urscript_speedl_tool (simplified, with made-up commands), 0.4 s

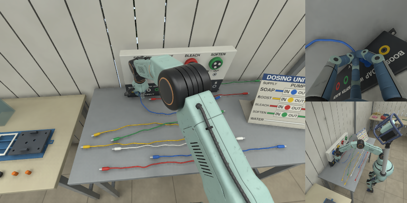R -70 612 594, -2 98 21, -27 -20 94, 0, tips 0 -6 147, 10 1 146, -5 2 147. Base. Head -6 49. Camera 676, 0 75 66, 100 0 0

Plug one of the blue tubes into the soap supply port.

speedl(in_tool([-0.003, 0.013, 0.004, 0.00, 0.00, 0.00]), a=5)
rq_move(202)
set_thumb([0.000, 0.000, 0.000])
set_index([0.000, 0.000, 0.000])
set_middle([0.000, 0.000, 0.000])
set_base([0.000, 0.000, 0.000])
set_head([0.00, 0.00])
